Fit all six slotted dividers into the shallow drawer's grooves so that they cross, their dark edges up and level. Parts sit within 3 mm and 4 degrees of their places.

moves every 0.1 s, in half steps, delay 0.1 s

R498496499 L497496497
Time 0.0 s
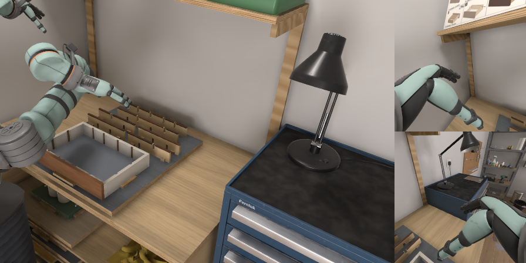C532 R450619475530575559590497457081t513490603i518589604m503590605e414624518 L376594555553573542538524411081t513510603i518411604m503411605e290582529

B499496496
R497498497 L498498499 B498485485
B496470471
B494457459
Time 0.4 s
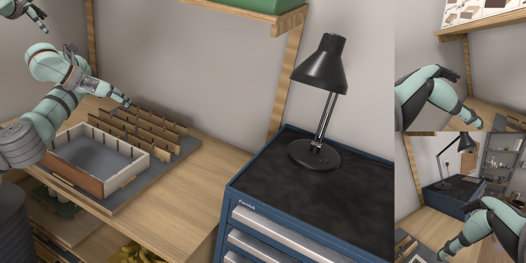C532 R452618470533575557589496454081t513490603i518589604m503590605e418624515 L381594553555573540535523409081t513510603i518411604m503411605e294582529

B492448450
B491444445
B491444445
B492449450
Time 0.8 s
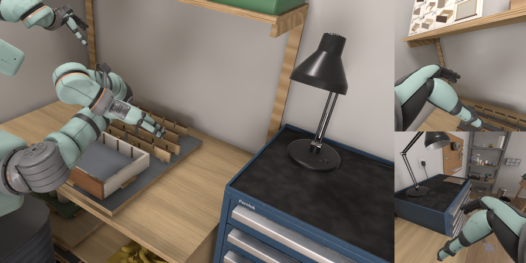C532 R479620438540575552581498441081t513490603i518589604m503590605e448624491 L422595531560574532521524405081t513510603i518411604m503411605e327581522

B493458459
B495470470
B498484484
hold
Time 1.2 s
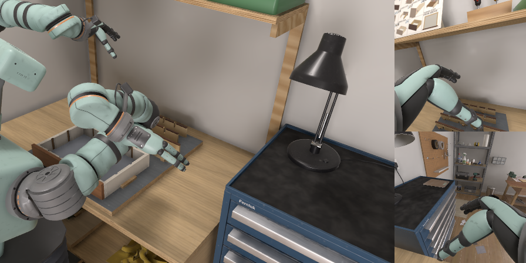C532 R493620413546575548574498432081t513490603i518589604m503590605e469624467 L446594512563574525510524404081t513510603i518411604m503411605e353582514

hold
hold
hold
hold
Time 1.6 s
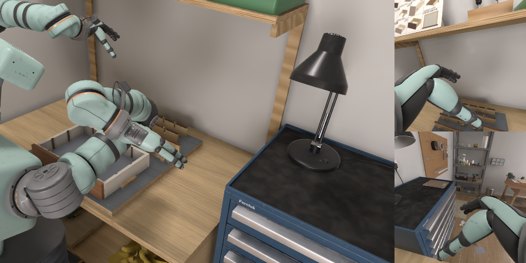C532 R491619414546575547573497432081t513490603i518589604m503590605e470624466 L444595514563573524510523403081t513510603i518411604m503411605e355582513

hold
hold
hold
L496498502
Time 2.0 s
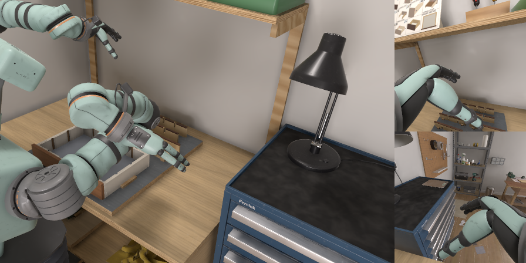C532 R492619413546575547573498432081t513490603i518589604m503590605e471624466 L445594512563574525510524403081t513510603i518411604m503411605e355582513

L504506508498504506500
L522524529493514515500
L541550560485526524500
L552578591478540529500
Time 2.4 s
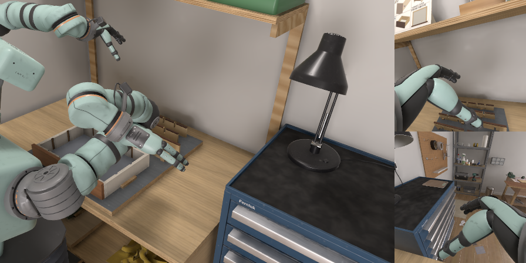C532 R492619413546575547573498432081t513490603i518589604m503590605e471624466 L449599517559579517501520402081t513510603i518411604m503411605e356584515

L555602614475550526500
L551620632475552518500e513610578
L540632643478550505500e508616572
L523636644484542494500e493620562
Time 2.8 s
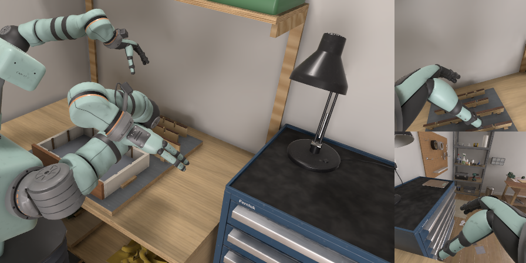C532 R492619414546575547574498432081t513490603i518589604m503590605e471624466 L461623542543589483464500407081t513510603i518411604m503411605e361603531

L503630636490530487500e489616551
L490612614497518485500e483596536
L486582582500508487500
L488542542501502493500
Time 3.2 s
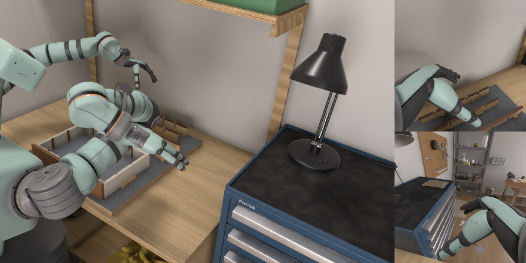C532 R492619414546575547573497432081t513490603i518589604m503590605e471624465 L462649568545584468446497416081t513510603i518411604m503411605e359625542

L494512510
L498498499
hold
hold
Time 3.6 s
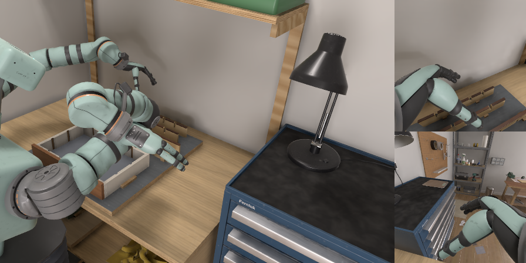C532 R492619413546575547573498432081t513490603i518589604m503590605e471624465 L461653572546583468445499416081t513510603i518411604m503411605e357630543

hold
hold
L497494495
hold
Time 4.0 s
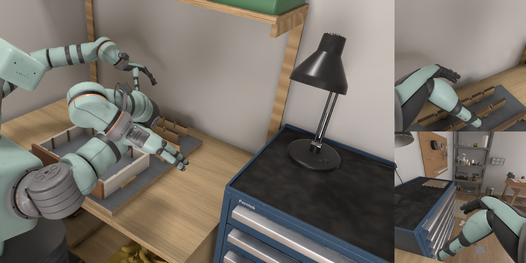C532 R492619414546575547573497432081t513490603i518589604m503590605e471624466 L461653572546583468445499416081t513510603i518411604m503411605e358630543

hold
hold
R500502500 L498502499
R502516501e492520516 L500520500e505520507
R503534503499500502500e478524529 L500540500e504540514
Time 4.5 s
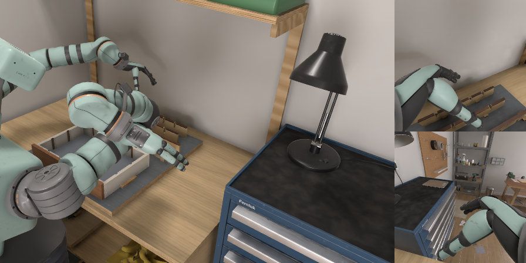C532 R492619414546575547573497432081t513490603i518589604m503590605e471624466 L461653572546583468445499416081t513510603i518411604m503411605e357630543

R502544504e465524536 L500552503497500500500e502550520
R499542502e453512534 L499542502e500544518
R494534495e446502530 L495530496e497540519
R492516488501500498500e442490522 L495504491503502500500e497530516
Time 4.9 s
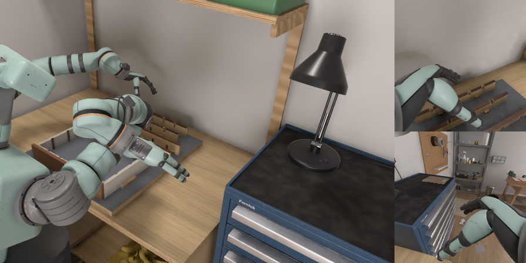C532 R493629415545576547574498432081t513490603i518589604m503590605e464627472 L461665572546583467445497416081t513510603i518411604m503411605e357639547

R492500488e447488513 L495490491503500500500e502516507
Re470496508 L497486495501500498500e503502500
hold
hold
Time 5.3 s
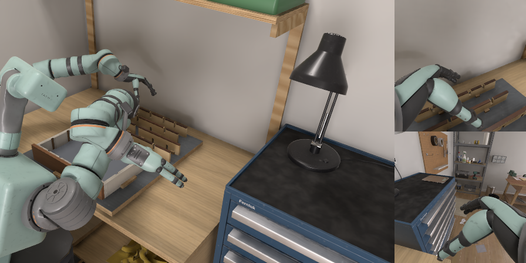C532 R492631414546575547574498433081t513490603i518589604m503590605e454623474 L461664572547583468445499416081t513510603i518411604m503411605e355642549

hold
R503498500
R500494494498504499500
R497486485493508499500
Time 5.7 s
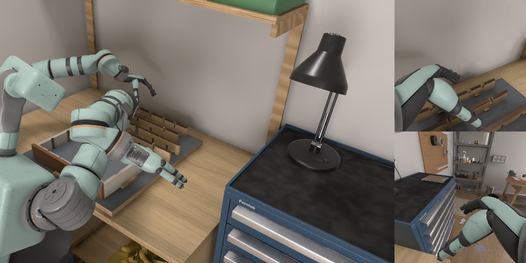C532 R492631413546576547574498432081t513490603i518589604m503590605e455623474 L461665572546583468445499416081t513510603i518411604m503411605e355642549

R498476477484512500500 L498496496
R499466470477518499500e541530501
R495456465470526498500e555536494
R488444464463532500500e564542489
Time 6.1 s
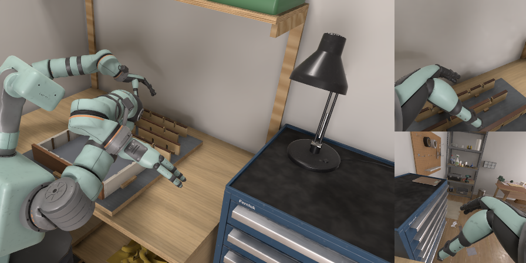C532 R492627409550580534567489426081t513490603i518589604m503590605e460626473 L461665571547583468445499416081t513510603i518411604m503411605e355642549

R482430469455540501500e574550481
R474418478446546502500e580556473
R467410496436552504500e586564463
R464404522428562508500e589572450
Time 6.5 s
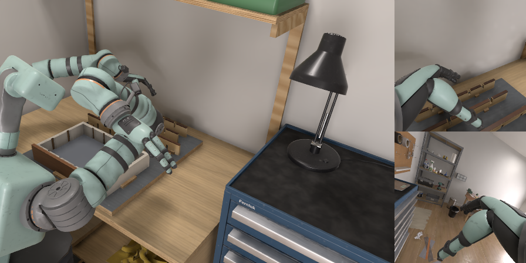C532 R488612401553584490544463418081t513490603i518589604m503590605e476634468 L461665571547583468445499416081t513510603i518411604m503411605e355642549

R467406558421570510500e589574434
R476416597413578510500e588578417
R495440637406586513500e582580402
R525476670400594513500e574572384
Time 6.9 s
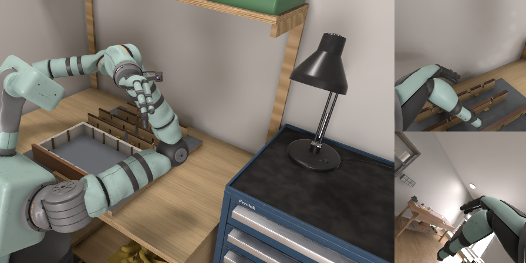C532 R481594408530567432514426434081t513490603i518589604m503590605e495648453 L461665571547583468445499416081t513510603i518411604m503411605e355642549

R561522692392602511500e561564371
R606568701379608513500e546552361
R645594695372604525500e527534374
R643582672384588539500e513520419
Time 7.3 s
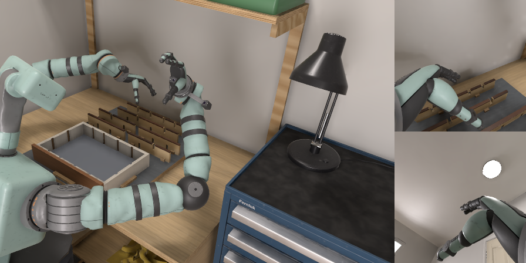C532 R491593453452484414501402518081t513490603i518589604m503590605e508661426 L461665572547583468445499416081t513510603i518411604m503411605e355642549

R603548651409568544500e503510469
R560526647424552538500e500506503
R530518645430546527500e498500514
R512526641427544515500e499494517
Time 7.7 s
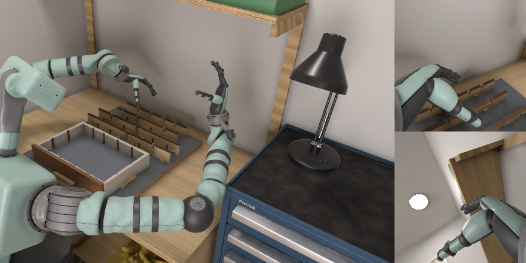C532 R515604490436425482549442566081t513490603i518589604m503590605e510663415 L461664571547583468445499416081t513510603i518411604m503411605e355642549

R497534631426540501500e498486514
R483538616425538487500e498478514
R475544602425536474500e498472509
R470550582426532464500e499466507
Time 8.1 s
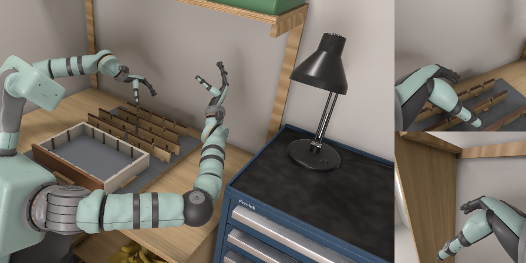C532 R517612520442430541571480567081t513490603i518589604m503590605e510661417 L461665571546583468445499416081t513510603i518411604m503411605e355642549

R470556561427526457500
R474560543429522454500e496462502
R478560523432518453500e496466502
R481562505434512455500e496466499
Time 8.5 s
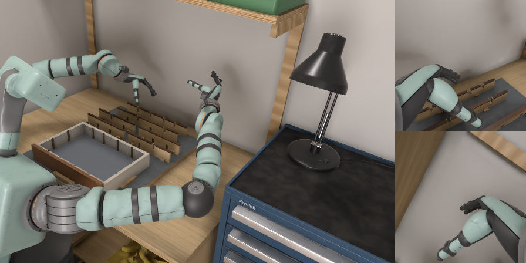C532 R512627536441481578581491559081t513490603i518589604m503590605e509653417 L461665571546583468445499416081t513510603i518411604m503411605e355642549

R482562490437506457500e496468499
R488558480443504460500e496474502
R492552472444502464500e496480502
R494544464449498470500
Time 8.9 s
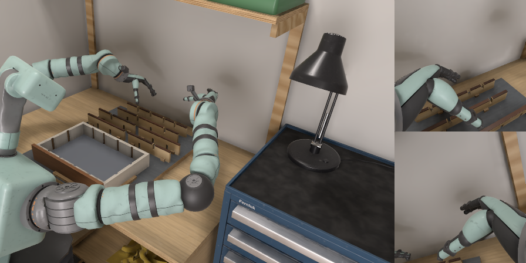C532 R510643535449537578582491557081t513490603i518589604m503590605e508647415 L461665571546583468445499416081t513510603i518411604m503411605e355642549

R494538461454496474500
R497530461458496478500
R497524463466496482500e496492505
R497518466472496487500
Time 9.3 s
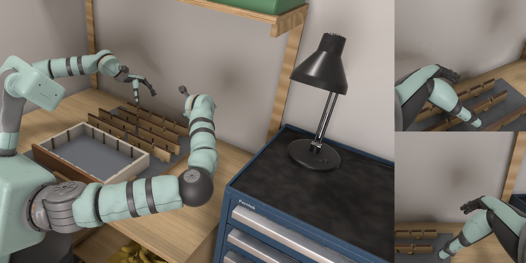C532 R510653527459570558579496561081t513490603i518589604m503590605e507641414 L461665571546583468445499416081t513510603i518411604m503411605e355642549

R498514472476496491500
R497508479482498493500
R497502485488498495500
R496500492
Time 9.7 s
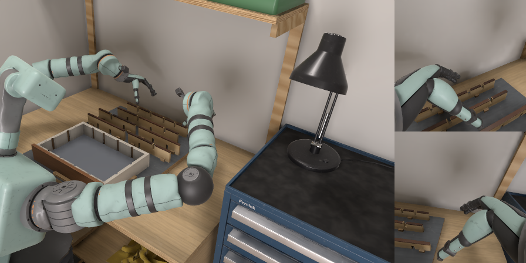C532 R510658520464582544578500563081t513490603i518589604m503590605e507640413 L461665571546583468445499416081t513510603i518411604m503411605e355642549

hold
hold
hold
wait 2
R497492497
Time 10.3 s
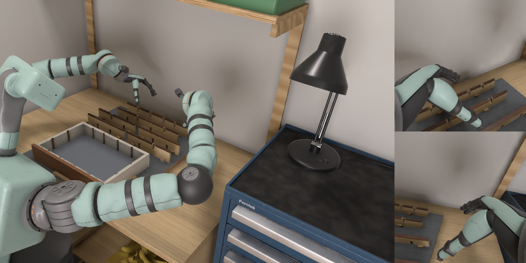C532 R510658519464584542577501564081t513490603i518589604m503590605e507639413 L461665571546583468445499416081t513510603i518411604m503411605e355642549

R495492496
hold
hold
L501512514t500499500i500501500m500501500
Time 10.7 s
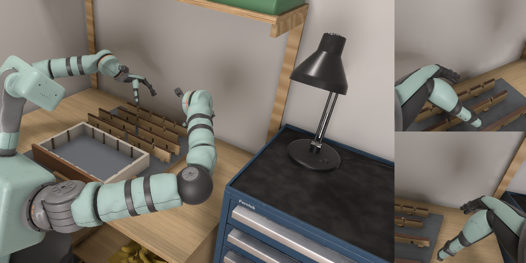C532 R510658519464584542577501564081t513490603i518589604m503590605e507639412 L461665571546583468445499416081t513510603i518411604m503411605e355642549

L506528531502500501500t500494501i500506501m500507500
L510542547t500489501i500511501m500512500
L513552556503500500500t500485501i500514501m500512500
L512556557t500487500i500512500m500512500
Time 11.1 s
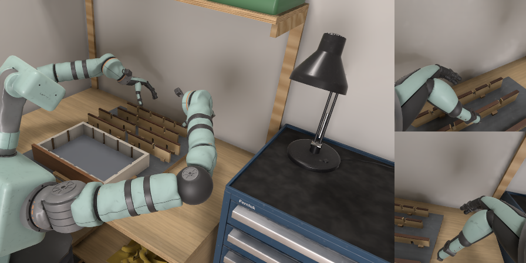C532 R510658519464584542577501564081t513490603i518589604m503590605e507639412 L463672579546583468445499417070t513502605i518420606m503419605e359646549

L512554552503500500500t500489500i500511500m500512500
L509546542t500488500i500511500m500512500
L506534531503498500500t500488500i500512500m500512500
L501518514t500489500i500510500m500511500
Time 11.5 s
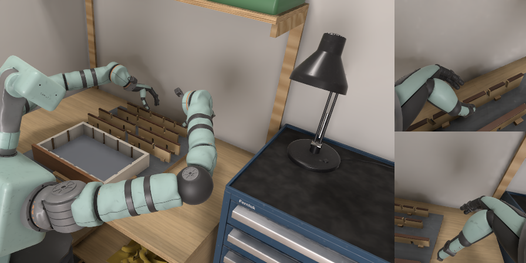C532 R510658519464584542577501564081t513490603i518589604m503590605e507639412 L466684590545584469444500417040t513487605i518435606m504434605e367654547

Lt500497500m500505500
Lt500497500i500503500m500504500
Lt500498499i500503499
Lt500491498i500506498m500504499
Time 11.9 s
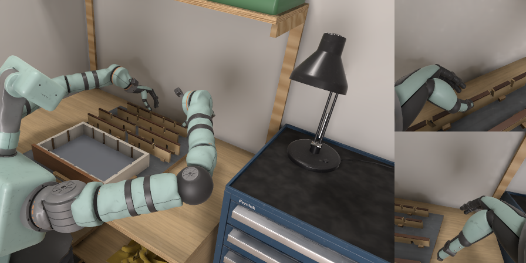C532 R510658519464584542577501564081t513490603i518589604m503590605e507639412 L466685592546584470445500416025t513480605i518443606m504442605e370655546

Lt500499500i500501500m500501500
Lt500496499i500502499m500502499
L495496496t500502501i500497501m500499500
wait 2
L495496496t500501500
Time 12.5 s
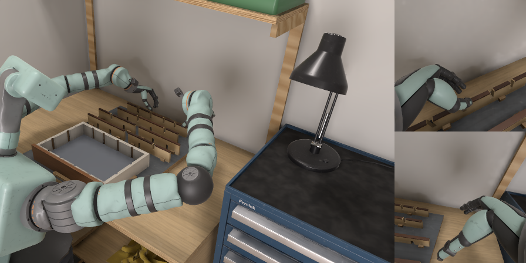C532 R510658519464584542577501564081t513490603i518589604m503590605e507639412 L466685592546584470445500416021t513478605i518444605m504444605e369655546

hold
L498506496
L504522493
L507532488
L507534488
L506528490
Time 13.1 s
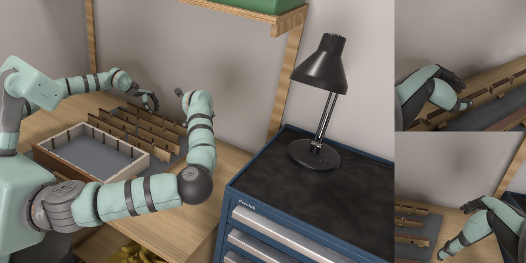C532 R510658519464584542577501564081t513490603i518589604m503590605e507639412 L468690591546584470445500416021t513478604i518444605m504444605e370657546

L504520493
L500514494
hold
L498498496
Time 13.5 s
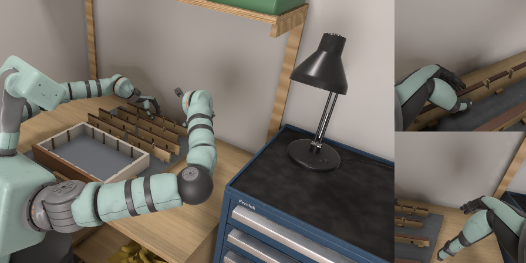C532 R510658519464584542577501564081t513490603i518589604m503590605e507639412 L469696590546584470445500416021t513478604i518444605m504444605e371660546

Lt500497500i500503500m500502500
Lt500495500i500505500m500504500
Li500506500m500504500
Lt500496500i500506500m500504500
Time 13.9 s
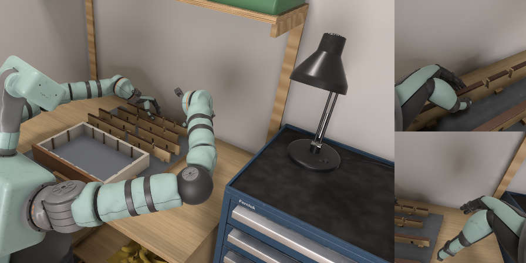C532 R510658519464584542577501564081t513490603i518589604m503590605e507639412 L470696590546584470445500416017t513476604i518446606m504445605e371660546

Lt500496500i500506500m500504500
Lt500496500i500506500m500504500
Lt500496500i500506500m500504500
Lt500501500i500501499m500505500
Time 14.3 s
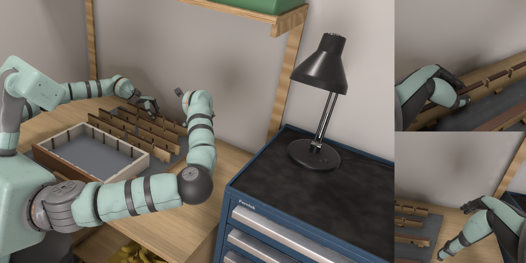C532 R510658519464584542577501564081t513490603i518589604m503590605e507639412 L470696590546584470445500416008t513471604i518452606m504450605e371660546

Lm500505500
Lm500505500
Lt500492498i500506499m500500499
Lt501487496i499510498m500501498
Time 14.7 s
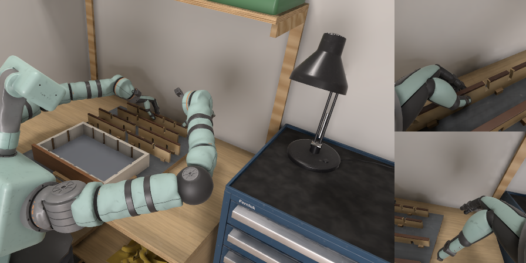C532 R510658519464584542577501564081t513490603i518589604m503590605e507639412 L469696590546584470445500416006t513473605i518454605m504455606e371660546

L495496496t501483495i499511497m500502498
L495490496i499511496m500504498
L495480496t501485495
L495464496
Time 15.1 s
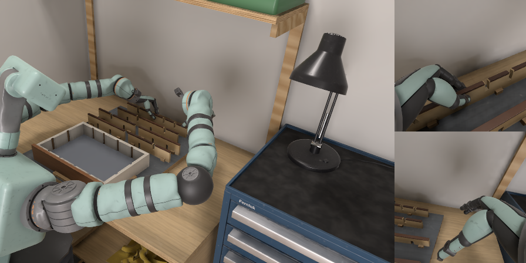C532 R510658519464584542577502564081t513490603i518589604m503590605e507639412 L469695590546584470445500416003t513470605i518455606m503454605e371660546

L495448496
L495434496
L495428496
L497434497
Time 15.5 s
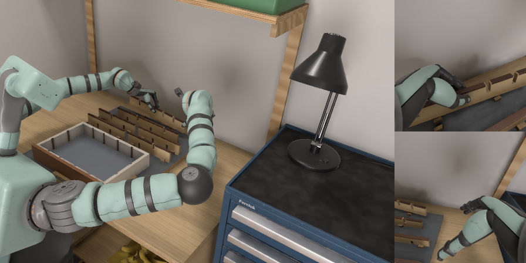C532 R510658519464584542577501564081t513490603i518589604m503590605e507639412 L469686589546584470445500416003t512470605i518455606m503453605e372655545

L497446497
L495468496
L495486496
hold
